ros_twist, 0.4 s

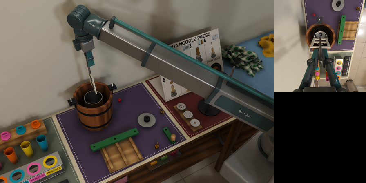R 798 370 392, -1 -8 -100, -98 20 0, 9. Base. Camera -62 837 1234, 52 -44 -73, -64 -77 1

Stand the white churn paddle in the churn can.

twist: {linear: {x: 0.001, y: -0.004, z: -0.078}, angular: {x: 0.17, y: -0.02, z: 0.17}}
gripper: {position: 0.008}
cmd_vel: {linear: {x: 0.000, y: 0.000}, angular: {z: 0.000}}
